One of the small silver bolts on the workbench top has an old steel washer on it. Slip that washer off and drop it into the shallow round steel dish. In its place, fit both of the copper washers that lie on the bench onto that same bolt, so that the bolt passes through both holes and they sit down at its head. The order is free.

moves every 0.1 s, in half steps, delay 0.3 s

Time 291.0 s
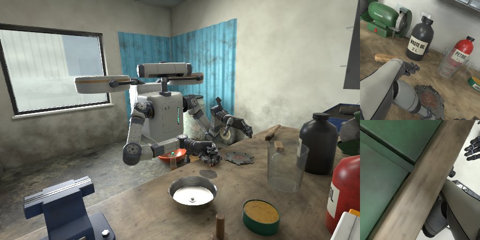C514 R536596428517511402599500517000t517537605i519552607m506544566r490540559l479539554e446588438 L571576463483550415403508525096t515512623i521394624m504394625r487393622l472396602e554607554

Rm500501499r499501499l500501499
hold
hold
Rt501504499i501496498r500501499l500501499
hold
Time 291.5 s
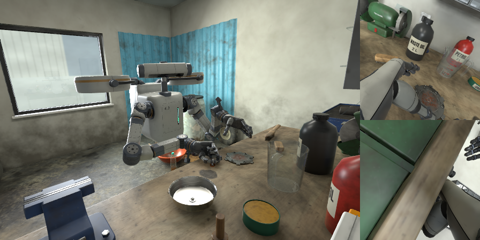C514 R536596428517511402599500517000t517537605i519552607m506545563r490541557l478541551e446588438 L571576463483550415403508525096t515512623i521394624m504394625r487393622l472396602e554607554

hold
hold
hold
hold
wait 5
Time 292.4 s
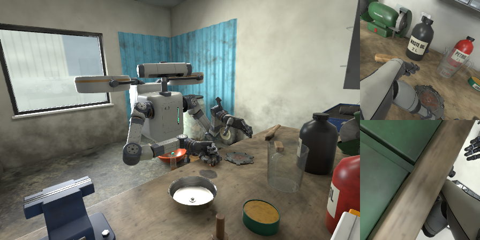C514 R536596428517511402599500517000t518537606i519552608m506545563r490542556l478542551e446588438 L571576463483550415403508525096t515512623i521394624m504394625r487393622l472396602e554607554

hold
hold
hold
hold
hold
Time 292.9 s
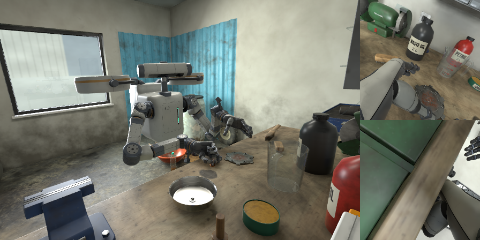C514 R536596428517511402599500517000t518537606i519552608m506545563r490542556l478542551e446588438 L571576463483550415403508525096t515512623i521394624m504394625r487393622l472396602e554607554

hold
R499498498506500501500
R500496497511500502500
R501494494518500502500
R500494493525500504500
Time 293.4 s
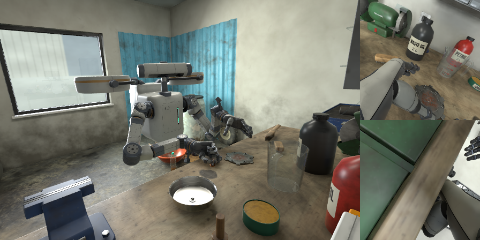C514 R536596428517511402599500517000t518537606i519552608m506545563r490542556l478542551e446588438 L571576463483550415403508525096t515512623i521394624m504394625r487393622l472396602e554607554

R501494492531500505500
R503494490533500506500
R503494490535500505500
R500494490535500505500e497470485
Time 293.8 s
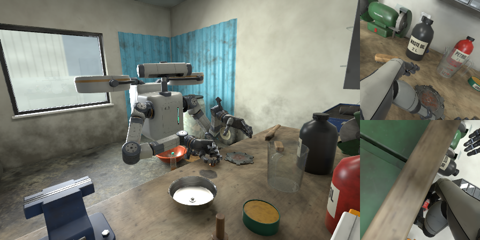C514 R536595427517524404599500517000t518537606i519552607m506545563r490542556l478542551e446585436 L571576463483550415403508525096t515512623i521394624m504394625r487393622l472396602e554607554

R500494490535498505500
R500494490535498505500
R501496492537500504500
R503496490537500504500
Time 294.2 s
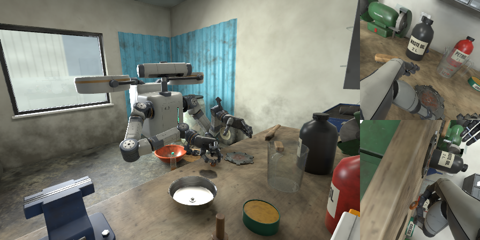C514 R537595426515548414599500517000t518537606i519552607m506545563r490542556l478542551e446580434 L571576463483550415403508525096t515512623i521394624m504394625r487393622l472396602e554607554

R502496489535498505500
R499496488533496506500
R498498490532488507500
R498498490529482507500
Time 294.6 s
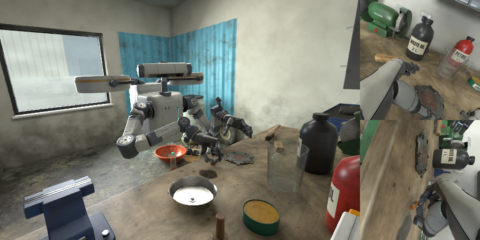C514 R537595424514570430598499518000t518537606i519552607m506545563r490542556l478542551e445576432 L571576463483550415403508525096t515512623i521394624m504394625r487393622l472396602e554607554

R495498489525478507500
R495500489523474508500
R495498489523474506500
R495500489525474507500
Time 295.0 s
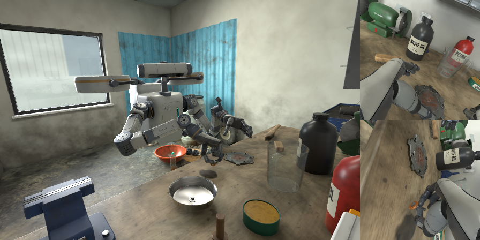C514 R537595422514585449597499525000t518537606i519552607m506545563r490542556l478542551e443572430 L571576463483550415403508525096t515512623i521394624m504394625r487393622l472396602e554607554

R496500491523474508500
R498500490525474507500
R496500488523474506500
R498500490522474507500
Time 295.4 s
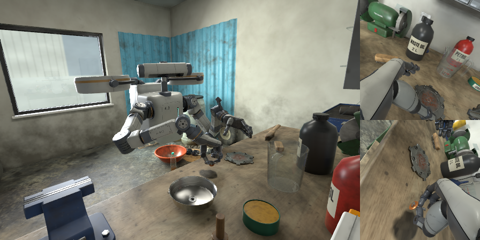C514 R536595421517593468590498543000t518537606i519552607m506545563r490542556l478542551e444569430 L571576463483550415403508525096t515512623i521394624m504394625r487393622l472396602e554607554

R498500490522474507500
R498502490523474508500
R498502490522476507500
R497502492519478506500
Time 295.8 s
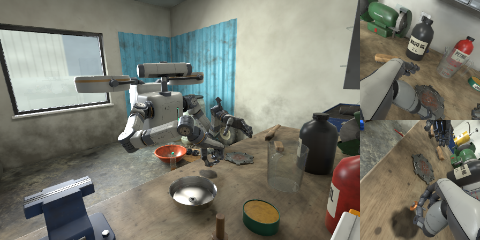C514 R535595419517598488580494559000t518537606i519552607m506545563r490542556l478542551e450568429 L571576463483550415403508524096t515512623i521394624m504394625r487393622l472396602e554607554

R497502492513484505500
R498500494510490503500
R499500498505494504500
R500500500501498502500
